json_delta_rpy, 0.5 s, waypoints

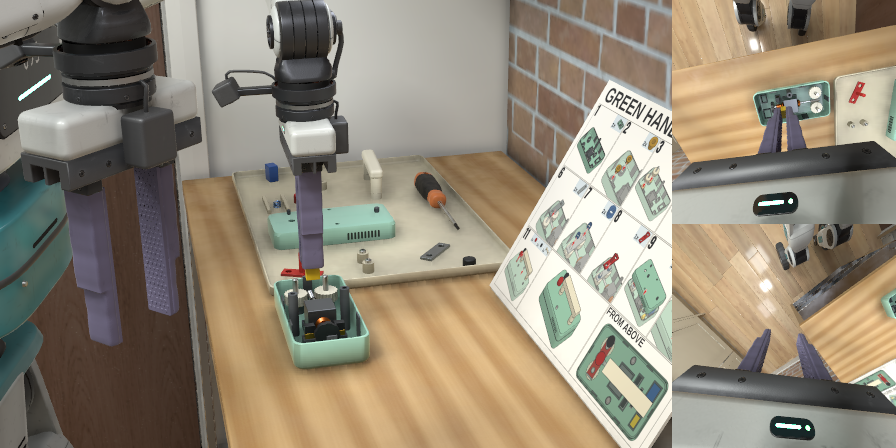R 323 -330 237, 0 0 -100, 52 85 0, 49. L 417 75 112, 0 1 -100, -22 98 1, 9. Base. Camera 529 -1031 574, -7 93 -36, 100 6 -3

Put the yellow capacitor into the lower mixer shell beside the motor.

{"right": {"position": {"x": -0.2, "y": 0.1, "z": -0.3}, "rotation": {"roll": 0.1, "pitch": 0.0, "yaw": 0.0}}, "left": {"position": {"x": -0.9, "y": -50.8, "z": -49.6}, "rotation": {"roll": -0.7, "pitch": -0.3, "yaw": 1.5}, "grip": 0.00}}
